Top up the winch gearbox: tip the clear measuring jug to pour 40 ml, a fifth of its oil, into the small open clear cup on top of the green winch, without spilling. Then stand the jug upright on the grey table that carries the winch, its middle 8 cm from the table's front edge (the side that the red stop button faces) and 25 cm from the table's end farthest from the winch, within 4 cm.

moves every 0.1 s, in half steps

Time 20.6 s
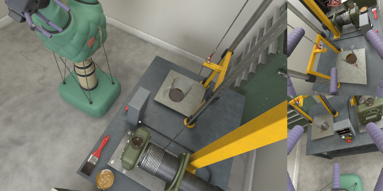C558 R439589368584549475475494403102e364522459 L558591461485526405402509518102e489539539

R497498499500500500460 L497496499
R502496493500500500460
R508496482499502498460
R523494465497504499500
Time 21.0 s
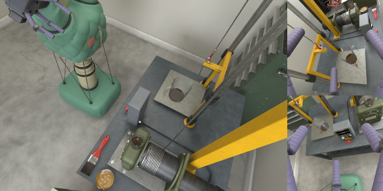C558 R440589367583549474474494404083e364522458 L558590461485526405402509518102e489539539

R535496448497506499460
R555496431497508499469
R570498421497510499500
R586504419497512499500 L498498501
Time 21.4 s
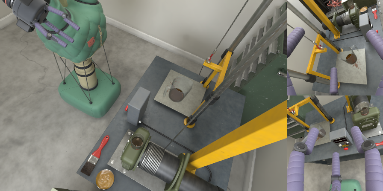C558 R451588355582548470470492405056e362521444 L558590460485526405402509518102e490539539

R598510421498512501500
R606516431499512503500
R612522441500512506500 L496496501
R616528455499512509500
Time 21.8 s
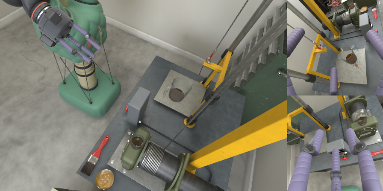C558 R469592343579551465464492407043e367522424 L558591460485526405402509518102e489539539

R618534467499512509500
R619538479500512511500
R619542492500510511500
R617546504499510513500
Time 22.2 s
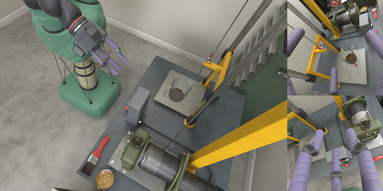C558 R490600339573556460459489409043e380524408 L558590460485526405402509518102e489539539

R617550514499508513500
R613552525498508516500
R610554534498506518500
R603558544497506519500
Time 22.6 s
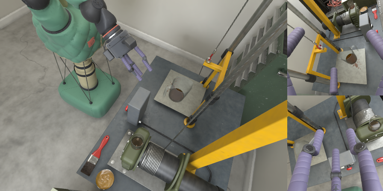C558 R510610343565563457456484411043e398526398 L558591460485526405402509518102e489539539

R599562551497506519500
R593566558497506519500
R587566565495504519500
R581570569495504519500
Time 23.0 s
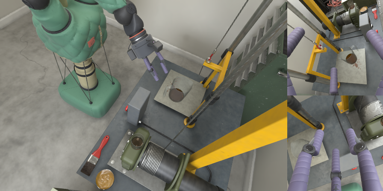C558 R527621353556569453456477413043e417532396 L558591461485526405402509518102e489539539

R574570574493504520500
R567574579493504520500
R562576581491502521500
R556580583491502521500
